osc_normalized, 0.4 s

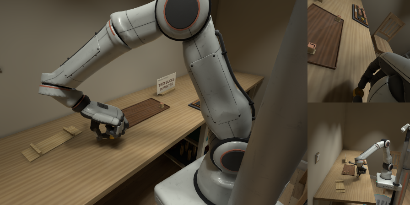R 422 231 841, 0 0 -100, -24 -97 0, 8, tips 24 47 154, 25 88 156, 9 64 89, -14 61 79, -31 59 72. Base. Camera -101 355 1264, 75 -48 -46, -54 -84 -2

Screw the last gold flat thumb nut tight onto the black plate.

[0.077, -0.584, 0.109, -0.005, -0.010, 0.420, 1.00, 0.000, 0.000, 0.000, 0.000, 0.000, 0.000, 0.000, 0.000, 0.000, 0.000, 0.000, 0.000, 0.000, 0.000, 0.000, 0.000, 0.000, 0.000]
